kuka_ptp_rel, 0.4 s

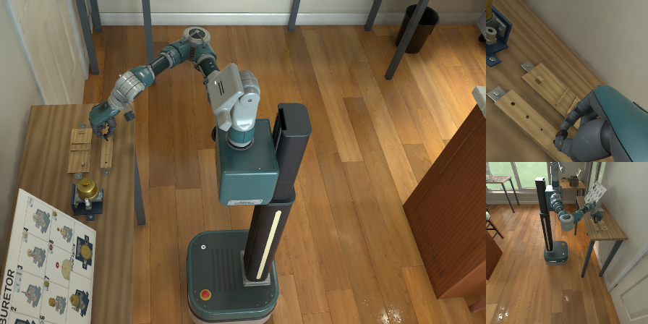R joints 84 77 -78 128 67 -67 44, 471 -224 917, 0 0 -100, 98 20 0, 1, tips 15 35 125, 16 58 125, 7 44 66, -10 41 59, -21 41 53. Torso joints 591. Base. Camera 217 815 2193, -13 -58 -81, -99 9 9

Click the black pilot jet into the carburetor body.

PTP_REL {A1 4.90, A2 -16.20, A3 -0.66, A4 -1.33, A5 -2.48, A6 -9.61, A7 12.63}
GRIP(0.0)
